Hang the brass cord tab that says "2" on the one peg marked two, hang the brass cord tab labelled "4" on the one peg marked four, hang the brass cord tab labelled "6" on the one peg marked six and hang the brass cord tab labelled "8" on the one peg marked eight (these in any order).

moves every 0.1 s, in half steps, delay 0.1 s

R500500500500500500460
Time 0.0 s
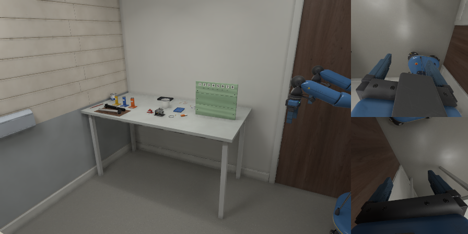C521 R757633657500600500435500424094e823597618 L677633567500600500565500576094e747595535

R500500498500498500460
R500500498500494500460
R495502495502480498500
R492506489503462495460
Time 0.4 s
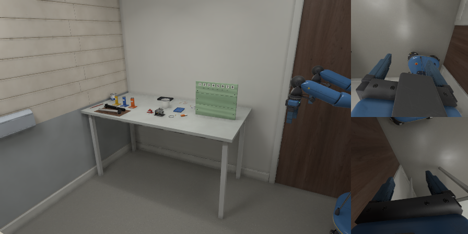C521 R757633656500600500438500422075e823597618 L677633568500600500565500576094e747595535

R487508484505446495460
R483510480507432493462
R480510477507422491500
R481508479504420489500
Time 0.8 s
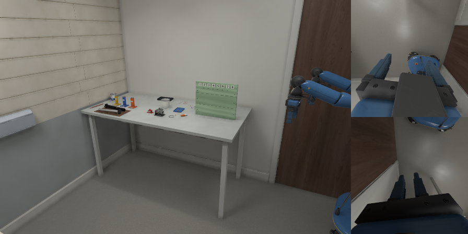C521 R754635652504600505479506402018e821597616 L677633568500600500565500576094e747595535

R483508480504422489500
R485508480504428489500
R487506484505444491500
R490502489503462493500
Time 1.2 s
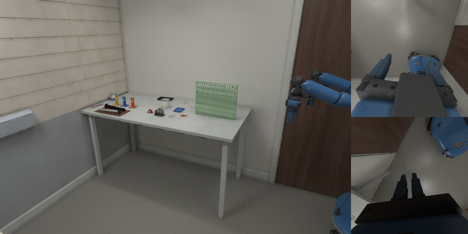C521 R750637648508599512535509407016e818596613 L677633568500600500565500576094e747595535

R495500493502480498500
R498500498500492500500
hold
hold
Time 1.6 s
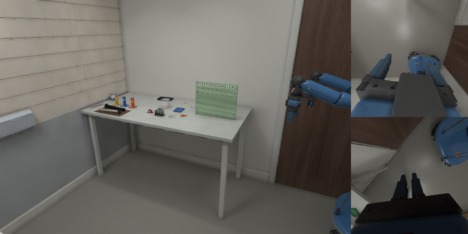C521 R748638647508599514548509413016e818596612 L677633567500600500565500576094e747595535

hold
hold
B502500501
B505500503
R500500500 B508500504
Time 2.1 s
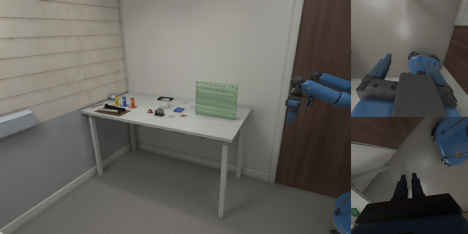C521 R748637647508599514548509413016e817596612 L676633567500600500565500576094e747595535

B510500505
B512501506
B514501508
B516501509
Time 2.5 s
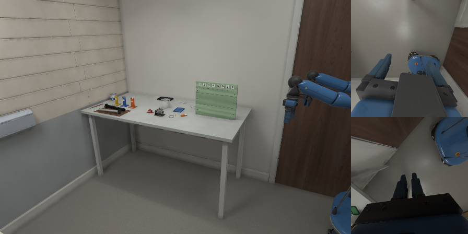C521 R742638649507599514550509414016e813596614 L672633568500600500564500577094e743595536

B518500510
B520501511
B523501512
B525501513
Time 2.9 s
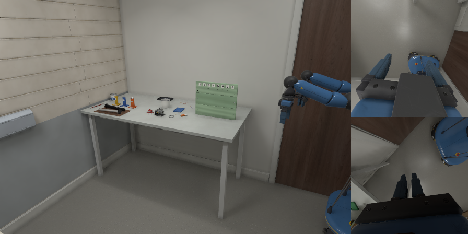C521 R733637650507599515552509415016e805596618 L665633567500600500561500579094e737595538

B526501514
B527501515
B529501516
B530501517
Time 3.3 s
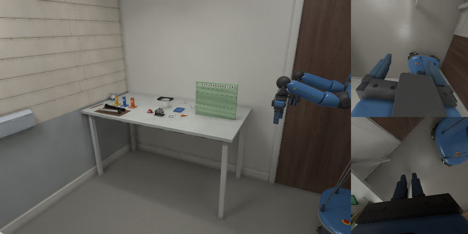C521 R718638653506599515556509418016e792596624 L654633567500600500558500582094e729595540

B531502517
B533502518
B534501518
B534501518
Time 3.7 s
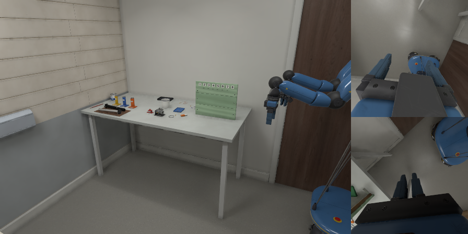C521 R701637655505599515561509421016e777596629 L642633565500600500553500585094e718595543

B535502519
L502498500 B536502520
B536501520
B536502519
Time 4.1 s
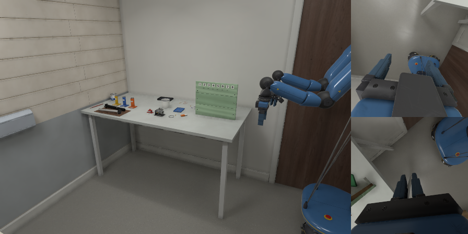C521 R682638656505599515565509425016e759596635 L629633563500600500548500588094e706595545

B536502519
B536502520
B536501520
B535501519
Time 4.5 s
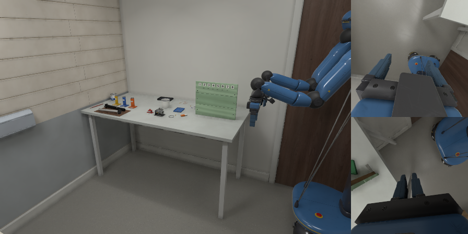C521 R663638656504599516570509429016e741596640 L615633560500600500542500591094e693595547

B535502519
B534502518
B533501518
B532501517
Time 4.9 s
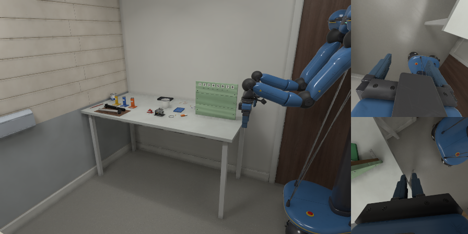C521 R644638655503599516574509433016e723596643 L602633556500600500537500593094e680595548

B531502517
B529501516
B528501515
B527501514
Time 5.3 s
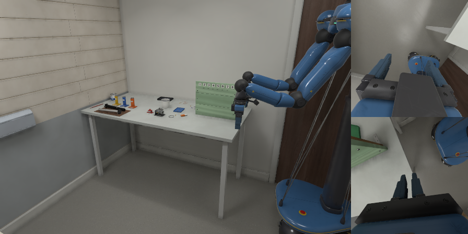C521 R628638653502599516577509437016e707596645 L591633552500600500532500595094e669595548

B525501514
B523501513
B521501511
B519501510
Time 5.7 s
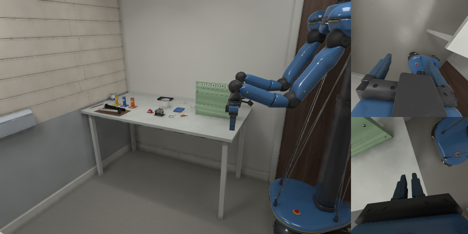C521 R615638651501599516579509440016e694596646 L582633549500600500528500596094e660595547

B517500509
B515500508
B512501507
B510501506
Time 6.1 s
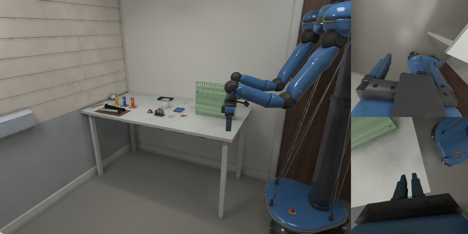C521 R606638649501599516581509442016e685596647 L576633546500600500526500597094e654595547

B508500504
B506500503
hold
B502499501
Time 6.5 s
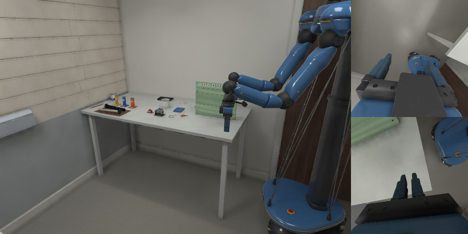C521 R603638648501599516582509443016e681596647 L574633545500600500525500597094e651595547

B504496503
B510492507
B516487511
B522483515
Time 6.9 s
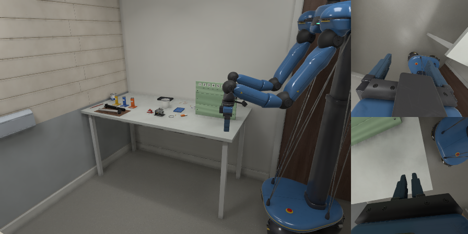C521 R600637649500599516583509444016e678596649 L573633545500600500523500597094e650595548

B526479518
B529477519
B530475520
B531475521
